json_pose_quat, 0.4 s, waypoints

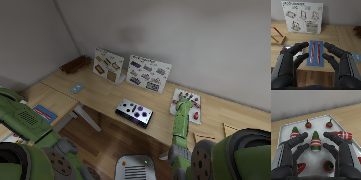R 554 -509 38, 58 -62 -53, -73 -68 0, 41, tips 19 -28 146, 18 29 147, -18 28 146, -18 -28 147. L 414 681 314, 35 74 -58, 91 -43 0, 40, tips 18 28 147, 18 -28 147, -18 -28 147, -18 28 147. Base. Camera 110 -3 739, 65 -3 -76, -5 -100 0
{"right": {"position": [0.554, -0.509, 0.038], "rotation": [0.193, 0.802, -0.347, 0.446], "gripper": 0.041, "thumb": [0.019, -0.028, 0.146], "index": [0.018, 0.029, 0.147], "middle": [-0.018, 0.028, 0.146], "ring": [-0.018, -0.028, 0.147]}, "left": {"position": [0.414, 0.681, 0.314], "rotation": [0.247, -0.749, -0.476, -0.389], "gripper": 0.040, "thumb": [0.018, 0.028, 0.147], "index": [0.018, -0.028, 0.147], "middle": [-0.018, -0.028, 0.147], "ring": [-0.018, 0.028, 0.147]}, "base": [0.000, 0.000, 0.000]}

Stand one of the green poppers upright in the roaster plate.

{"right": {"gripper": 0.029, "thumb": [0.019, -0.023, 0.146], "index": [0.018, 0.021, 0.146], "middle": [-0.018, 0.021, 0.145], "ring": [-0.018, -0.021, 0.146]}, "left": {"position": [0.414, 0.681, 0.313]}}
